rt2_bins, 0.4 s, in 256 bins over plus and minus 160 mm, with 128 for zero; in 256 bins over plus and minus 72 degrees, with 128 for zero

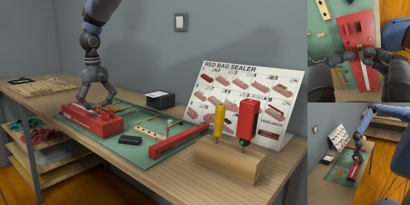R 580 -51 102, 5 0 -100, -100 7 -5, 22, tips 0 -23 158, 15 21 160, -15 21 160. Camera 260 -917 406, 54 79 -30, 82 -57 0

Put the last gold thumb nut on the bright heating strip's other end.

0 152 181 125 128 129 184 219 128 128 128 128 128 128 128 128 128
